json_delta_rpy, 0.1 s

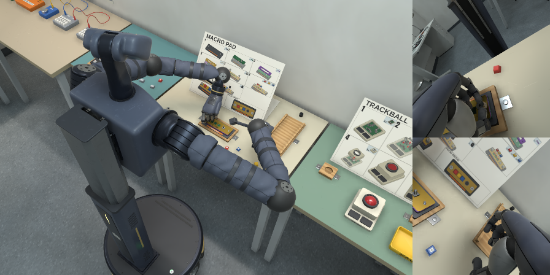R 443 -297 71, 0 0 -100, 97 22 0, 32, tips 15 14 108, 16 79 109, 6 43 74, -10 40 66, -21 39 59. L 449 -37 20, 0 0 -100, 99 15 0, 4, tips 18 -33 106, 18 -60 108, 7 -45 63, -10 -42 56, -22 -41 51. Base. Camera -413 -671 1236, 50 37 -78, 59 -80 -1

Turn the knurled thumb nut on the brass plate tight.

{"left": {"rotation": {"roll": 0.0, "pitch": 0.1, "yaw": -0.5}, "grip": 0.00}}
